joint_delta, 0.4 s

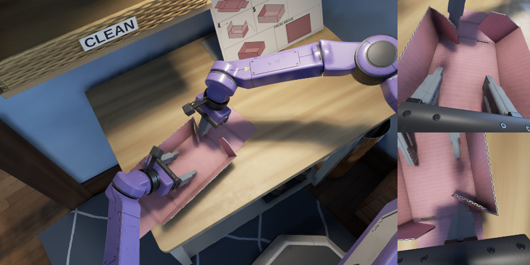R joints 104 15 63 68 105 68 -67, 604 -6 823, 7 33 -94, 100 1 8, 0. L joints 88 46 75 80 131 62 -100, 569 108 800, -1 -80 -60, -100 1 0, 70. Torso joints 616. Base. Camera 262 271 1618, 38 -29 -88, -68 -73 -5

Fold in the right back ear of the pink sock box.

R468445508405507523461501 L496494495494494495500500 B500500500
